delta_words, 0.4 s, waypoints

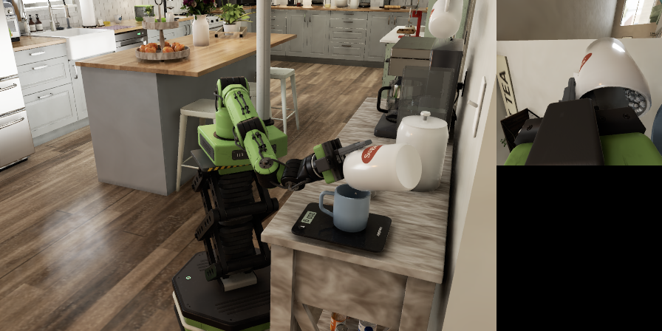R 260 365 928, 64 -53 -55, 33 84 -42, 13. Camera 593, 0 40 92, 100 1 0

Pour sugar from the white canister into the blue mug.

R left 1 up 2 near 4 tipright 1 close 13
